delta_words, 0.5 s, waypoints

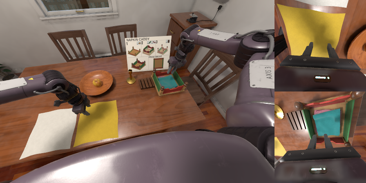R 260 509 524, -18 98 -3, 97 18 15, 26. L -319 560 232, 1 100 0, -20 0 98, 50. Base. Head -12 56. Camera 670, 0 83 56, 100 0 0

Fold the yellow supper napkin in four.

R left 75 down 2 near 100 tipnear 1 cw 16 tipright 6 open 16 L left 10 down 4 near 9 tipaway 0 B500500500
